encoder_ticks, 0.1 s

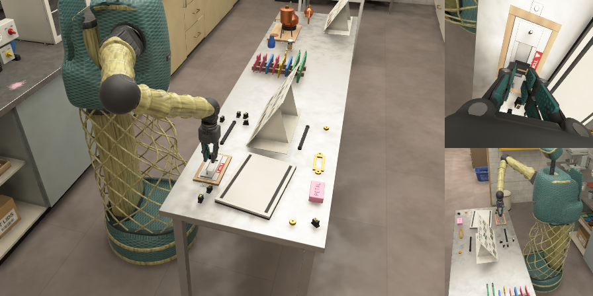R joints 121 68 27 138 71 60 166, 448 -334 86, 1 -1 -100, 99 -13 1, 21. Torso joints 762. Base. Camera 733 -1677 1149, -14 79 -60, 99 17 -1
3427,2825,2358,3618,2854,2733,3941,21,762,0,0,2048

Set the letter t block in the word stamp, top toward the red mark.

3420,2824,2357,3617,2846,2728,3944,12,762,0,0,2048
